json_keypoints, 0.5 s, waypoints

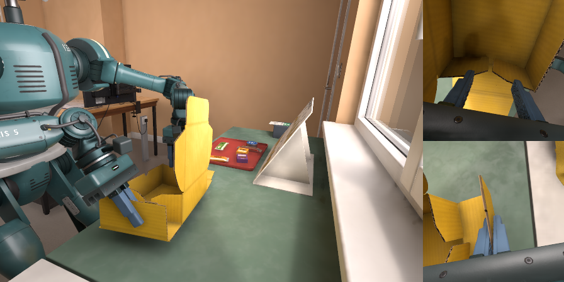R 482 -174 93, 57 1 -82, 5 -100 2, 3. L 446 128 79, -1 0 -100, -100 0 1, 60. Base. Camera 723 -514 380, -26 92 -30, 96 28 3
{"right": {"points": [413.4, -175.1, 191.1, 481.6, -162.3, 92.5, 482.8, -184.9, 93.0]}, "left": {"points": [447.1, 128.1, 198.7, 405.7, 128.2, 79.2, 485.3, 128.5, 78.2]}, "base": [0.0, 0.0, 0.000]}

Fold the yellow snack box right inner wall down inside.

{"right": {"points": [410.4, -129.3, 213.1, 478.0, -113.3, 114.8, 479.4, -133.5, 114.5]}, "left": {"points": [446.6, 127.6, 184.6, 406.4, 126.4, 65.0, 484.5, 127.3, 64.2]}, "base": [0.0, 0.1, 0.000]}
